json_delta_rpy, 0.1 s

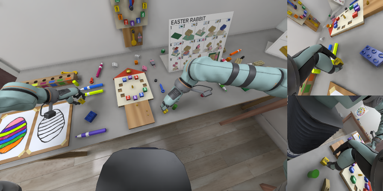R 379 -110 822, 0 0 -100, -55 84 0, 18, tips 13 18 104, 13 60 105, 5 37 63. L 423 315 804, -1 0 -100, -86 51 0, 8, tips 13 -25 104, 13 -54 105, 5 -37 59. Base. Head 0 45. Camera 206 1 1235, 50 0 -87, 0 -100 0

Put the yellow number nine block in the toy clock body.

{"left": {"position": {"x": 3.8, "y": -12.8, "z": 14.8}, "rotation": {"roll": -0.2, "pitch": -0.4, "yaw": -2.1}, "grip": 0.00, "middle": {"middle_x": 0.0, "middle_y": -0.1, "middle_z": -1.6}}}
